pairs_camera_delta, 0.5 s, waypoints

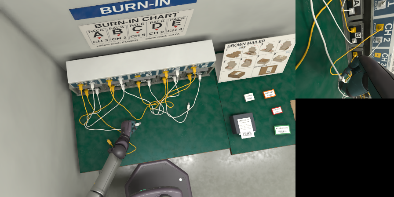R -75 157 1499, 62 -10 78, -37 -91 18, 3, tips 15 34 124, 17 60 126, 7 44 66, -10 41 57, -21 40 53. Base. Camera 1581, 0 -19 -98

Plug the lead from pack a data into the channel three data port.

position x=+32 y=-86 z=-70 rotation rx=+0.2 ry=-6.5 rz=-34.5 grip=-3 thumb thumb_x=+2 thumb_y=+14 thumb_z=-5 index index_x=+2 index_y=-14 index_z=-5 middle middle_x=+0 middle_y=+2 middle_z=-3 ring ring_x=-1 ring_y=+3 ring_z=-2 little little_x=+0 little_y=+1 little_z=-2 | base forward=+0 left=+0 turn_left=+0.0
